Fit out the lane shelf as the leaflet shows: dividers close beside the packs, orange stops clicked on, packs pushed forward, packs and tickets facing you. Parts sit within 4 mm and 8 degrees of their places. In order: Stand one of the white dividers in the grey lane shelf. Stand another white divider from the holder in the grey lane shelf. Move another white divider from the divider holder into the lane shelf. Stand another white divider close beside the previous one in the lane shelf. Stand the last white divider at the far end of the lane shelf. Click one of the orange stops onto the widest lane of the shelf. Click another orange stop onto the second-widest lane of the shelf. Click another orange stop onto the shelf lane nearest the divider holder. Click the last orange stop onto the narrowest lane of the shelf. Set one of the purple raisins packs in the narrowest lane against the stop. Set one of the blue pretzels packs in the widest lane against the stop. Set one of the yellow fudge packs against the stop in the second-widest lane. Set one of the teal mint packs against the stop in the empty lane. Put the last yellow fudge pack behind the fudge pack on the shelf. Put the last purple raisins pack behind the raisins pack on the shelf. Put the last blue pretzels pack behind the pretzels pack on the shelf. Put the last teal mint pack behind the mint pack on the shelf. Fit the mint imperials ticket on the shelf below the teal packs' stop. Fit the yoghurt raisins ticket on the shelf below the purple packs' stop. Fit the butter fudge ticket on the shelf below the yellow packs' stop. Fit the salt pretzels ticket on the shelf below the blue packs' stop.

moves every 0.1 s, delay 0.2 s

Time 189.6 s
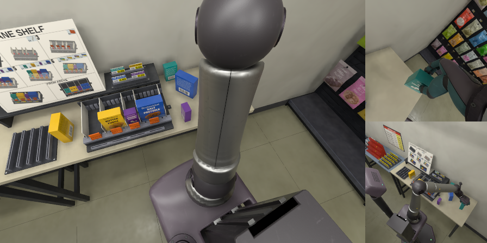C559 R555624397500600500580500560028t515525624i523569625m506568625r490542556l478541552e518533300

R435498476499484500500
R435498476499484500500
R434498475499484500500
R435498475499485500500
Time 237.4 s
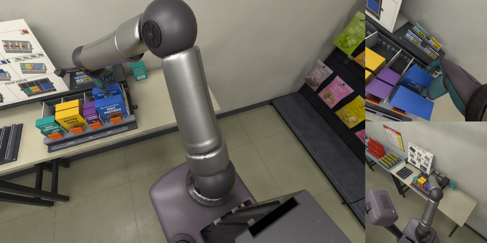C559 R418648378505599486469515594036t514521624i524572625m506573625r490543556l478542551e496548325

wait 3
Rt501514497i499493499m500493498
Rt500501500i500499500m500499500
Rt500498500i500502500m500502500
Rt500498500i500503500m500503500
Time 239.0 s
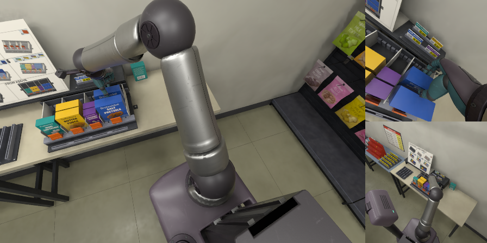C559 R418648378505599486469515594046t514515624i524576625m506577625r490543556l478542551e496548325

R502495496
R502494496
R502492497t500500499
R502492499t500501499
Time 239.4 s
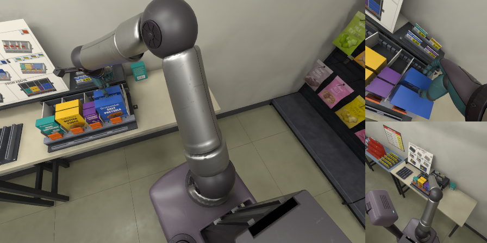C559 R418646377504599486469514594047t514515624i524576625m506577625r490543556l478542551e496547324

Rt500501500r500499502l500499501
Ri500501500r500497503l500499503
Rr500498506l501498506
Rt501500501i500501500r500499504
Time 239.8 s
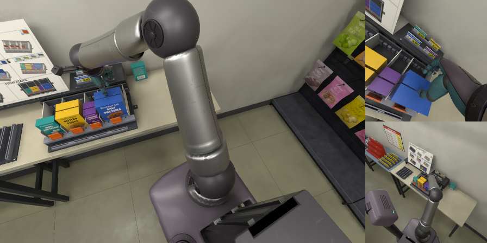C559 R418644376505599486469514594046t514516624i524576625m506577625r490542557l478541551e497546323

Ri500501500r500500503l500499502
R502494501500501500500t501488500i500513500m500512500r500500502l500500502
R503484503500503501500t500481500i500519500m500519500r500500502
R507481512500510503500i500517500r500500502
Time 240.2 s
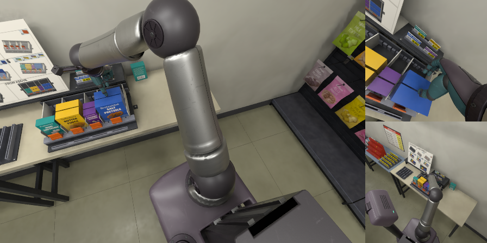C559 R418644376505599486469515594047t515516625i524577625m506578625r490541562l478539556e497546323

R514486525501519506500i500509500r500500502l500500502
R519497536502528508500r500500502
R521503543503533510500m500501500r500500502
R522506545504536510500l501500501e491508507
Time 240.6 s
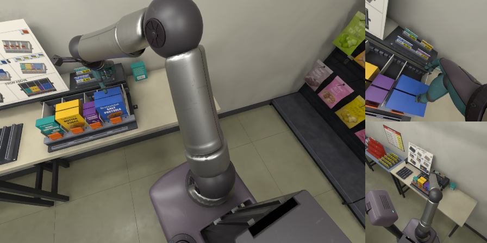C559 R420639382498599486482513598084t515497624i524596625m506596625r490540564l478539558e498545322

R523508546505536510500
R523508545506536509500
R522508545507536509500
R522508544508537508500
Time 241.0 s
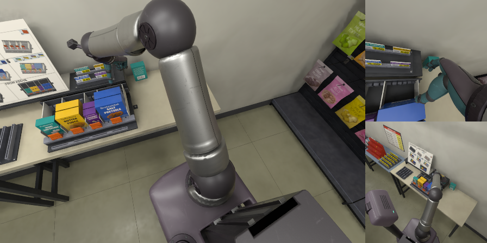C559 R427641398482598495523509597085t515497624i524596625m506597625r490540566l479539560e496547324

R521508544509537507500
R521508544509537506500
R520508544510536505500
R519510542510535504500e475535521
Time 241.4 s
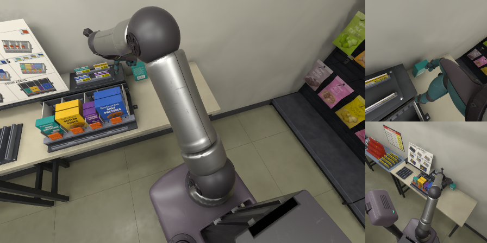C559 R434644414475596514562505579085t515497624i524596625m506597625r490540566l479539560e489552327

R518514540510533503500
R514518531508526502500
R509522519506516501500
R505518508503508500500
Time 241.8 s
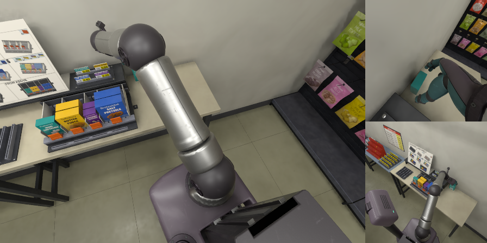C559 R440648430480592534588501547085t515497624i524596625m506597625r490540566l479539560e480564333

R503511502
hold
hold
hold
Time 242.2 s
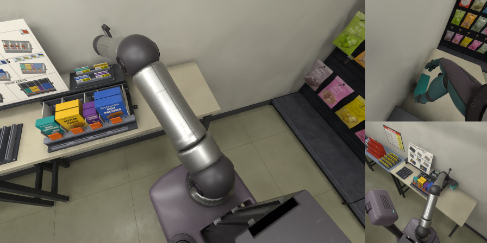C559 R442654433484591539593500538085t515497624i524596625m506597625r490540566l479539560e476572337

R501505499
R501511499
R501517499
R501519500
R501518500
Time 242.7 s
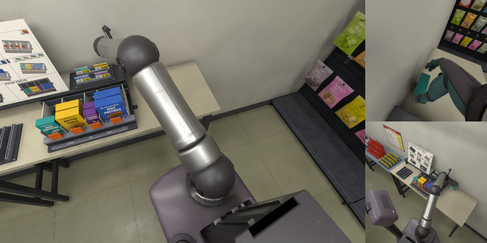C559 R442655433484591539593500538085t515497624i524596625m506597625r490540566l479539560e475572337

R501515499t500505500i500495500m500495500
R501510499
Rm500495500
Rt500504500i500495500m500495500
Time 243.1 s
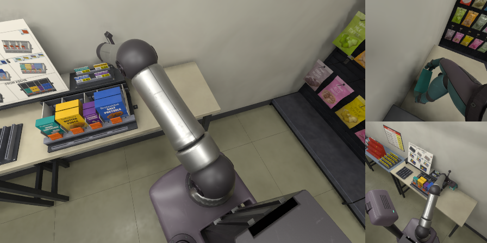C559 R442662433484591539593500538083t515498624i524596625m506596625r490540566l479539560e474576338

Rt500504500i500495500m500495500
Rt500504500i500495500m500495500
Rt500499500i499500500m500495500
Rt500510500i499496500m500496499r500500499l500500499
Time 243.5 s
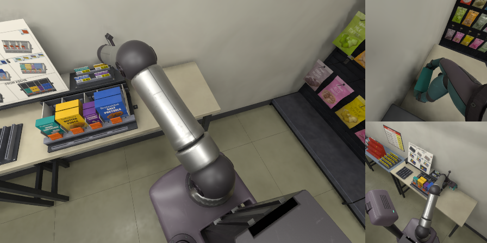C559 R442663433484591539592500538071t515503624i524589625m506589625r490540566l479539560e473576338

Rt501522499i499490500m500491498r500500497l500500497
Rt502532497i499485500m500488498
Rm500487498r500500497
Rt502531496i499484499m500484498r500500497l501501498
R501498500l501501498
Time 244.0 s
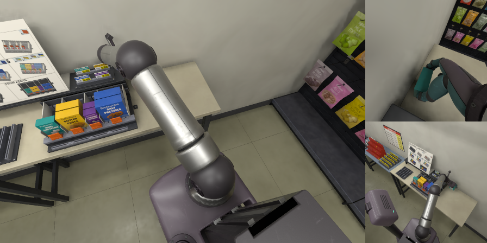C559 R442663433484591539592500538067t515506625i523587626m506587625r490540563l479539557e473576338

R501490500r500500497l501501498
R502482499500499500500r500500497l500500498
R504476494500493500500
R508478488500485500500t501531496r500501497l500500498
R511485482500476500500e525459484
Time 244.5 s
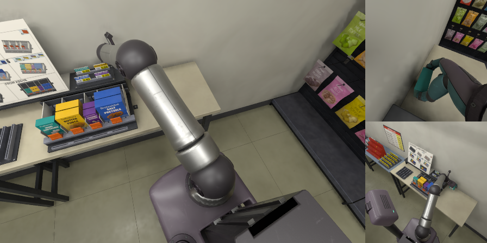C559 R442661433484591539592500538066t515506625i523587626m507587625r490540560l479540554e474575338

R513493478500470500500e529459483
R514499475500466501500t502531496r499501499l500501499e530463483
R513502474500465501500e528468483
R514502474500465500500e526473485
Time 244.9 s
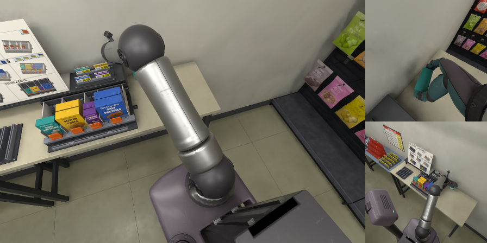C559 R444656428476591534581499559066t515506625i523587626m507587625r490541557l479540552e481562333

R513501475500465500500m499485497r500501499l500501499
R514501475500465500500
R513502476500466501500
R512503477499469500500e489493482
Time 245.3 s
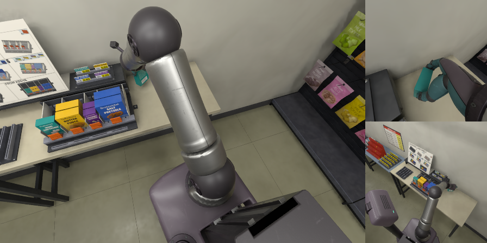C559 R448656419464591521549499587066t515506625i523587626m506587625r490542557l478542551e490552327

R509502480499474500500e480498483
R507500482500476500500e486500489
R509500482500475501500e500499498
R511501480500470501500
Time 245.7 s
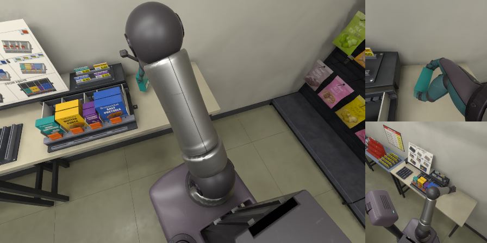C559 R451658411459591506514500599066t515506625i523587626m506587625r490543556l478542551e489548321

R512501477500467501500
R511501476500466500500
R510501476500467500500
R510501478499470500500
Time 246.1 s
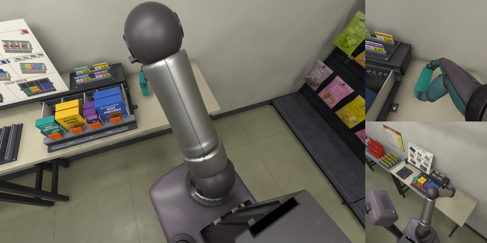C559 R454658404459591492480500598066t515506625i523587626m506587625r490543556l478542551e490548322

R508501483499475501500
R506501487499481500500
R504500492500489500500
R502500496500495500500
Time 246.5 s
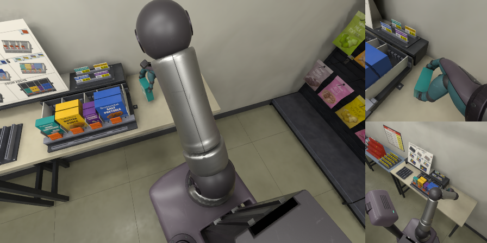C559 R457658396465591477446500584066t515506625i523587626m506587625r490543556l478542551e494549325

hold
hold
hold
hold
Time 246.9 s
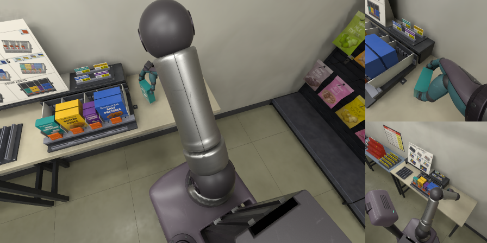C559 R458659394467591474438500578066t515506625i523587626m506587625r490543556l478542551e495550327

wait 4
R500503500
R501507500
R501511500499500501500
R501511500
R501508499
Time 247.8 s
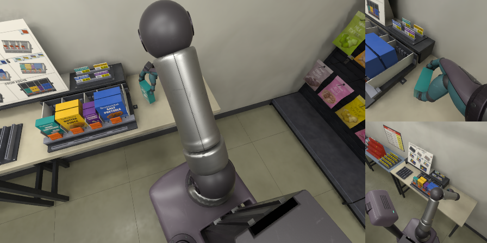C559 R458660394467591474438500579066t515506625i523587626m506587625r490543556l478542551e494550327

hold
hold
hold
hold
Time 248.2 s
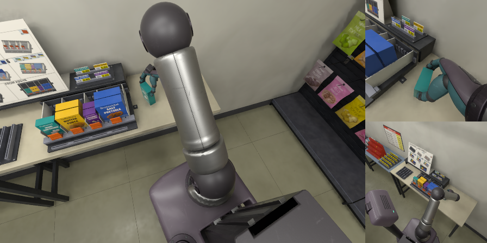C559 R458663394466590473438500579066t515506625i523587626m506587625r490543556l478542551e494552330

Rt501516499i500492500m500492499
R501498499t499500500i500500501m500499500
R501497500t500498500i500502500m500502500
Rt500496500i500504500m500504500
Rt501492500i500509499m500510500r500499502l500499501
Rr500497503l501498505
Rt500496500m500506500r500498506l500498503
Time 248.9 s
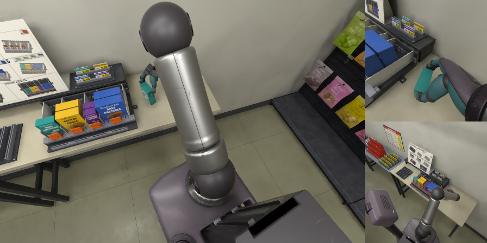C559 R458663394466590473438500579072t514502624i523589626m506589625r490543556l478542551e494552329

Rm500501500r500499504l501498506
R501499499t500501500
R501497499r500500502l501499504
R501489499r500500502
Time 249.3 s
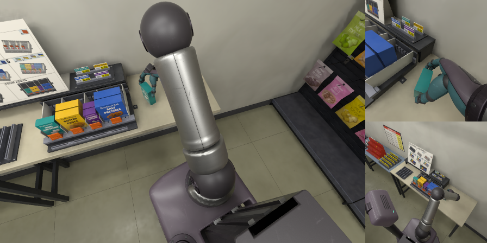C559 R458663394466590473438500579086t515496624i523597625m506597625r490540561l478540555e494552329

R501478499r500500502
R501462497500501500500r500500502l500500501
R504453494501504499500t500506500i500493500m500494500r500500503
R509459483501514498500t500512500i500487500m500488500r500500502
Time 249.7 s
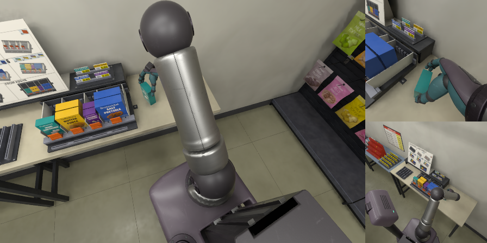C559 R458660394466590473438500579085t515497624i523597625m506597626r490540563l479539559e495550327

R516474471502525497500t500512500i501487500m500488500
R520490462502532497500t500511500i501488500m500488500
R521500461502534497500t500509500i500495500m500495500
R518505466501533496500t500503500i500495500m500495500
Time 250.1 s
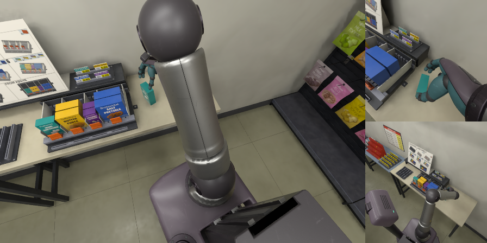C559 R460646390465591479450500586065t515507624i523585625m506587626r490540566l479539560e498541313

R514507474500530496500t500503500m500496500
R510507481500528496500t500501500i500499500m500498500
R507507488499526496500t500510499i499495500m500495499r500500498l500501498
R503507492499525496500t500502500i500498500m500498499r500501500l501500500
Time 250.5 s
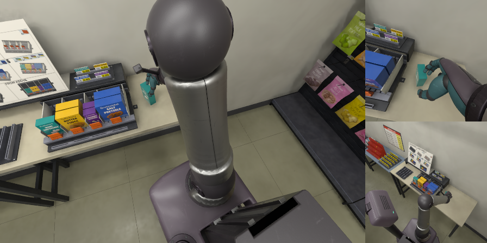C559 R466646379463593496487499599051t515513625i524578625m506580626r490540566l479539560e504534298

R499506499499525496500i500501500m501500500r500500501
R494506507499529496500i500502500m500502500l500500501
R489505517499533496500t500498500
R485506526499535496500
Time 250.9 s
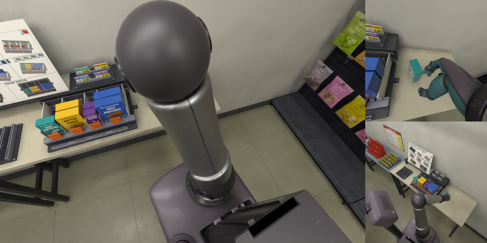C559 R468649376467594506518501598044t515518624i524576625m506576625r490540566l479539559e495535289

R482506531498535496500
R481506532498532496500
R483506528497528497500
R488505521498521498500
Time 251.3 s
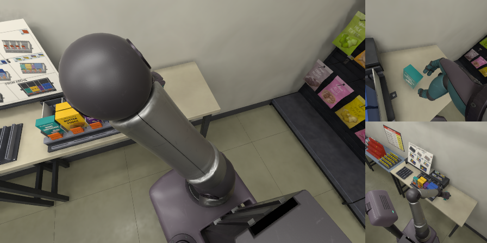C559 R464651385476596516555500583047t515516624i523577625m506578625r490540566l478539560e478542289

R493503514498515499500
R497501507
hold
hold
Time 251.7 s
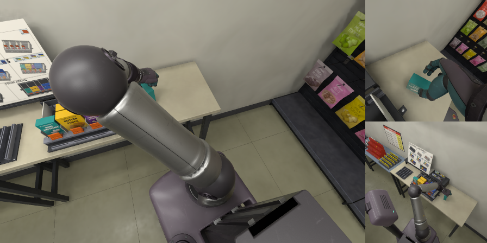C559 R459653393484597519577500564047t515516624i523577625m506578625r490540566l478539560e469550296

hold
R502508498501501500500
R502516496501503500500
R502523496e488512506
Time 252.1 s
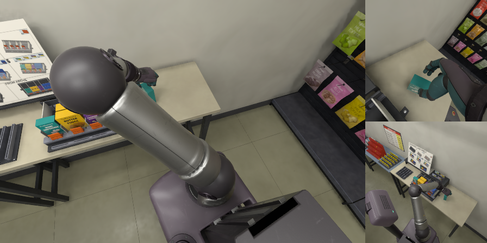C559 R458653394485597519578500562047t515516624i523577625m506578625r490540566l478539560e468551297

R502522498500502500500t500506500i500495500m500496500
R503516499
R502509500m500496500
Rt500504500i500495500m500496500
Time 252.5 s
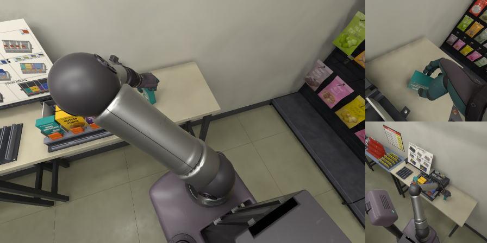C559 R459661393486597520580500560043t515518624i523575625m506576625r490540566l478539560e464554298

R501500499t500504500m500496500
Rt500504500i500496500m500496500
Rt500504500i501500500m500496500
Rt500499500m500496500
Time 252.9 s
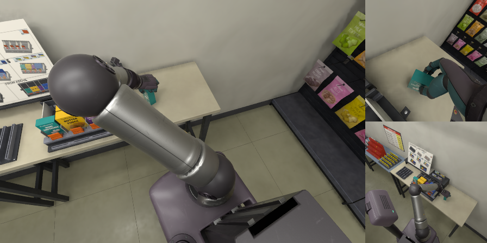C559 R459662393486597520580500560033t515523625i523570625m506571625r490540566l478539560e463556299

Rt501510498i500495499m500496499r500500499l501500499
Rt502521494i498489498m500492497r500500497l501500497
Rt503530490i498486496m500488495
Rr500500497
R501497500t502528490i498485496m499487495r500500497l500500498
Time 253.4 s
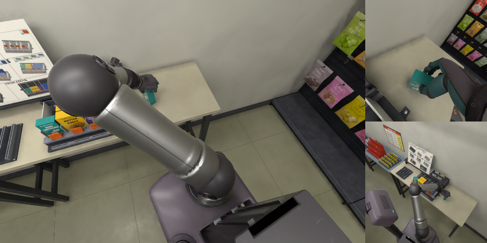C559 R459662393486597520580500560030t515525624i524569625m506569625r490540565l479539559e463556299

R501490500m499487495r500500497l501500498
R501479500r500500497l501501498
R502463500r500500497l500501498
R502450499
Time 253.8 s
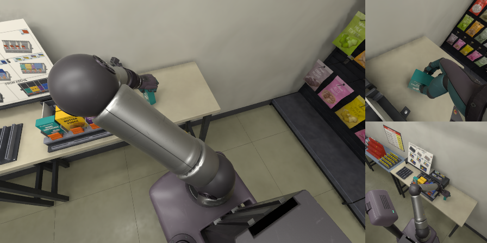C559 R459662393486597520580500560028t515526624i523569625m506569625r490540562l479539556e464555298

R502439499r500501497l500500498
R501434499
R497432499500499500500l500501498
R491434496499496500500
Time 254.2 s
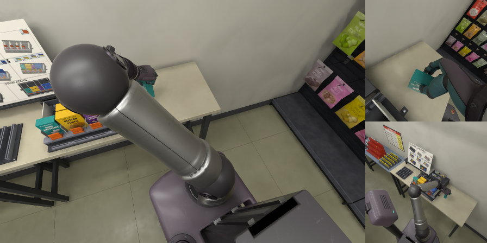C559 R459647393486597520580500560028t515526624i523569625m506569625r490540559l479540553e471548295

R476444491499491501500t502527491r499501499
R462456486498486501500
R449474481497482501500
R442489479497479501500i499485496r500502499
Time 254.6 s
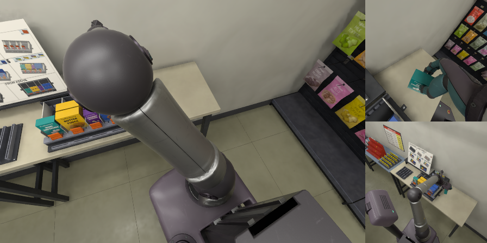C559 R455624391484597518578500563028t515526624i523569625m506569625r490541557l478541552e481540290

R438499478497478501500
R437503477497477501500
R437503477497477501500
R438504477497477500500
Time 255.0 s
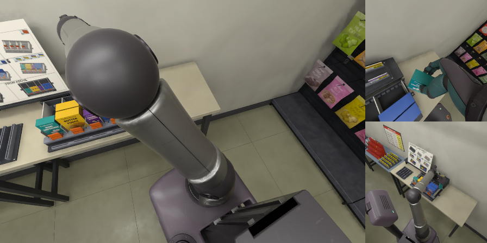C559 R436618385480597511561504579028t515526624i524569625m506569625r490543556l478541551e482540288

R438503478497478500500
R437504477497478500500
R437503477496478500500
R437503477496477500500
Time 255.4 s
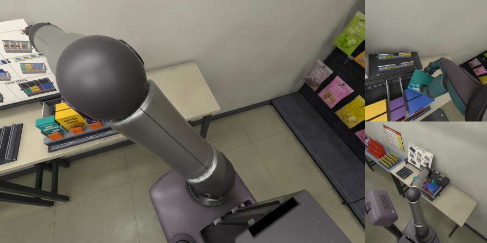C559 R414620377479598502537506593028t515526624i524569625m506569625r490543556l478541551e478543289

R438503478497477500500
R437503478497477500500
R437503478497478499500
R438503478497478499500
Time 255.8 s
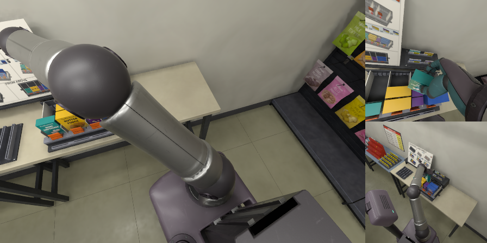C559 R391622368481598492511511599028t515526624i524569625m506569625r490543556l478541551e471548293

R441503478497479499500
R446503480498481500500
R458502484498485500500
R470501489499489500500
